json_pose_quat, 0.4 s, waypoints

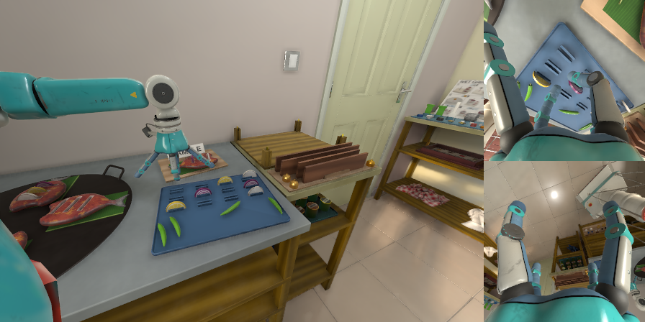R 301 -379 424, 0 0 -100, 0 100 0, 126, tips 0 -73 123, 72 0 123, 0 72 123, -72 0 123. L 356 469 77, 0 1 -100, 55 83 1, 18, tips 0 16 123, 97 0 108, 0 -16 123, -96 0 109. Base. Head 40 27. Camera 146 59 334, 68 57 -45, 64 -77 0
{"right": {"position": [0.301, -0.379, 0.424], "rotation": [0.000, 0.000, -1.000, 0.000], "gripper": 0.126, "thumb": [0.000, -0.073, 0.123], "index": [0.072, 0.000, 0.123], "middle": [0.000, 0.072, 0.123], "ring": [-0.072, 0.000, 0.123]}, "left": {"position": [0.356, 0.469, 0.077], "rotation": [0.001, -0.289, -0.957, -0.005], "gripper": 0.018, "thumb": [0.000, 0.016, 0.123], "index": [0.097, 0.000, 0.108], "middle": [0.000, -0.016, 0.123], "ring": [-0.096, 0.000, 0.109]}, "base": [0.000, 0.000, 0.000], "head": [0.698, 0.471]}

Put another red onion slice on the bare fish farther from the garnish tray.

{"left": {"position": [0.395, 0.420, 0.063], "rotation": [-0.002, -0.282, -0.959, -0.002], "gripper": 0.019, "index": [0.096, 0.000, 0.109]}}
